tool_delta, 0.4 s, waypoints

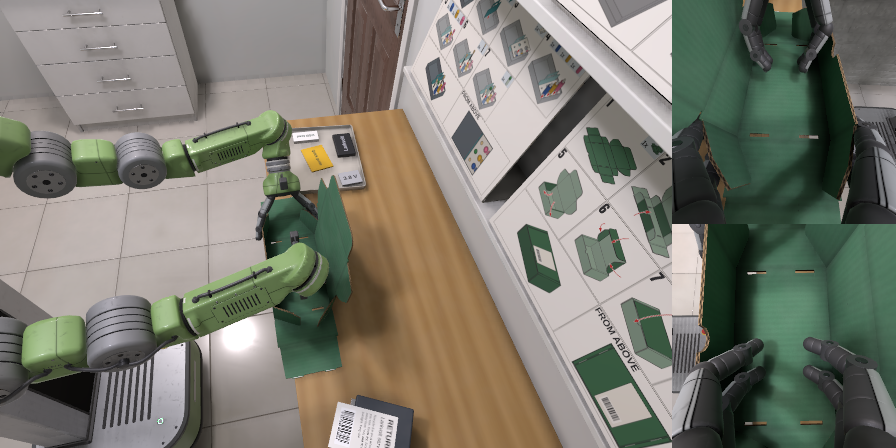R -60 835 447, -9 90 42, 98 -1 22, 43, tips 18 -30 146, 18 29 146, -18 30 147, -18 -30 146. L -91 827 579, 16 70 -69, -97 0 -23, 126, tips 18 77 145, 18 -85 140, -18 -71 146, -18 72 146. Base. Camera 862, 3 81 59, 100 -4 0

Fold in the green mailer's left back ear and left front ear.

R494497513501501499501t500500500i500500500m500504502r500500502 L500499503499500501495t500479507i500504502m500500500r500501499 B500500500
